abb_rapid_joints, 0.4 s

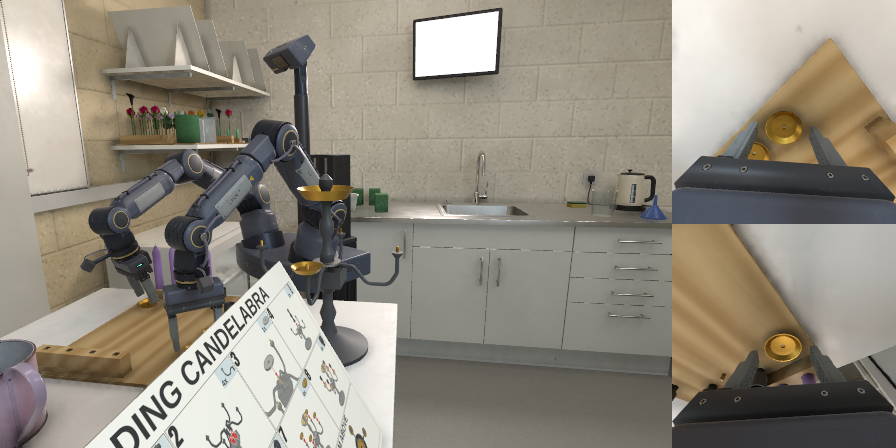R joints -25 73 -6 47 -7 85 21, 548 22 938, -30 -3 -95, 11 -99 0, 73. L joints 4 46 -17 75 -9 55 66, 558 347 935, 0 0 -100, 97 -24 0, 73. Torso joints 573. Base. Camera 877 1089 1330, -68 -70 -20, -71 70 -1
T_ROB_R: MoveAbsJ [-24.6,72.7,-6.1,46.6,-7.1,85.1,20.6], vmax, fine, tool0;
T_ROB_R: g_MoveTo 72.7;
T_ROB_L: MoveAbsJ [4.2,46.2,-16.8,74.7,-8.8,55.0,65.6], vmax, fine, tool0;
T_ROB_L: g_MoveTo 73.5;
Set_torso [573.2];
Set_base [0.0,0.0,0.0];

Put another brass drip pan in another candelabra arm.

T_ROB_R: MoveAbsJ [-24.3,73.8,-6.2,47.1,-7.2,83.4,20.5], vmax, fine, tool0;
T_ROB_L: MoveAbsJ [4.7,47.6,-16.8,74.9,-8.7,53.3,65.5], vmax, fine, tool0;
